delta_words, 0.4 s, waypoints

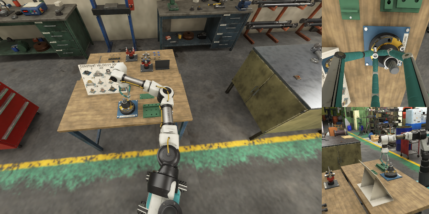R -295 853 682, -4 100 -2, -39 -4 -92, 10, tips 0 -12 198, 10 6 198, -10 6 198. Base. Head -76 56. Camera 988, 0 83 55, 100 0 0

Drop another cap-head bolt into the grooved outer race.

R right 2 down 3 near 2 close 10t500514495i480488491m520488490 B500500500
